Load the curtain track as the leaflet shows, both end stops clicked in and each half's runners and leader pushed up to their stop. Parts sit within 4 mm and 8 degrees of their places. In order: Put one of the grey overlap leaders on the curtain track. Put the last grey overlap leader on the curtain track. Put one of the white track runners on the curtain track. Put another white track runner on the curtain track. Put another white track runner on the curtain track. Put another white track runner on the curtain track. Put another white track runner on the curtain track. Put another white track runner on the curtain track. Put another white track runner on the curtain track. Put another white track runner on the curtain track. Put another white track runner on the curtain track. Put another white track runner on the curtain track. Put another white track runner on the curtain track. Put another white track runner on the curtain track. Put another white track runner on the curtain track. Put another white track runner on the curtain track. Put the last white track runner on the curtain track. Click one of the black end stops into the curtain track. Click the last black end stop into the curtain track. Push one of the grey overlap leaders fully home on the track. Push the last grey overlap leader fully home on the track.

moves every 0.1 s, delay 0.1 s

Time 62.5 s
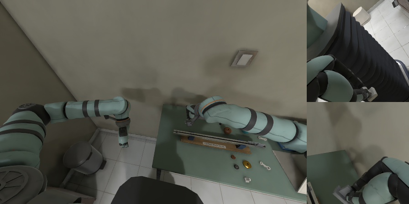C546 R534611328509600501493500600000t513531605i515544606m505538553e598574279 L459628302500600500480500598000t513466604i514456605m506462553e391569301 E511541

R461537509504522498500
R473540506504515498500
R484542503502509499500
R494537500501505500500
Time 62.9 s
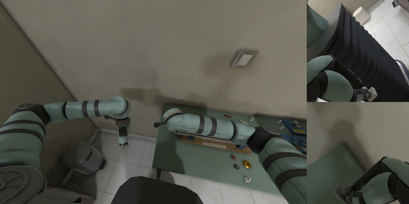C546 R519629332513599502521495598000t513531605i515544606m505538553e580586284 L459628302500600500480500598000t513466604i514456605m506462553e392569301 E511541

R500529499
R501516499
hold
hold
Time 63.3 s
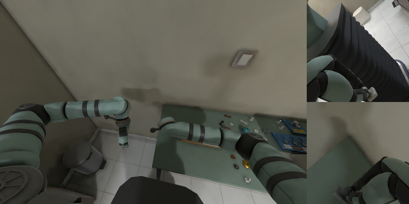C546 R518640332513599503524494597000t513531605i515544606m505538553e577590283 L459628302500600500480500598000t513466604i514456605m506462553e391569301 E511541

hold
R502502498499498500500
R503505498497496500500
R504506498496495500500
